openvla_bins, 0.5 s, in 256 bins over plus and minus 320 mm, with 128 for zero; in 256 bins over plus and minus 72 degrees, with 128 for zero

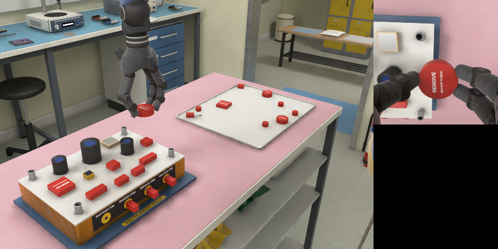R -124 -51 1058, 2 89 46, 67 -35 65, 46, tips 0 -33 176, 15 35 178, -15 35 178. Base. Camera 616, 0 -89 -46

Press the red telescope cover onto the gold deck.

91 142 94 128 126 127 52 128 128 128 128 128 128 128 128 128 128 128 128
